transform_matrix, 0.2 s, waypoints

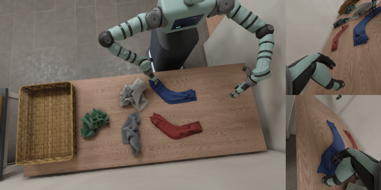R 370 -274 19, 0 0 -100, 89 46 0, 49, tips 13 8 104, 18 70 105, 3 70 106. L 608 226 151, 0 -1 -100, -64 77 0, 46, tips 13 -10 105, 18 -69 106, 3 -69 106. Base. Camera 700 -414 1186, -19 3 -98, 22 98 -1
right matrix: -0.464 0.886 0.002 0.370 0.886 0.464 0.001 -0.274 0.000 0.002 -1.000 0.019; gripper: 0.049; thumb: 0.013 0.008 0.104; index: 0.018 0.070 0.105; middle: 0.003 0.070 0.106
left matrix: -0.767 -0.642 -0.001 0.608 -0.642 0.767 -0.005 0.226 0.004 -0.004 -1.000 0.151; gripper: 0.046; thumb: 0.013 -0.010 0.105; index: 0.018 -0.069 0.106; middle: 0.003 -0.069 0.106
base: 0.000 0.000 0.000

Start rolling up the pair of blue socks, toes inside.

right matrix: -0.465 0.886 0.002 0.370 0.886 0.465 0.000 -0.274 -0.001 0.002 -1.000 0.017; middle: 0.003 0.069 0.106
left matrix: -0.767 -0.642 -0.001 0.609 -0.642 0.767 -0.005 0.226 0.004 -0.004 -1.000 0.151; thumb: 0.013 -0.010 0.104; middle: 0.003 -0.069 0.105
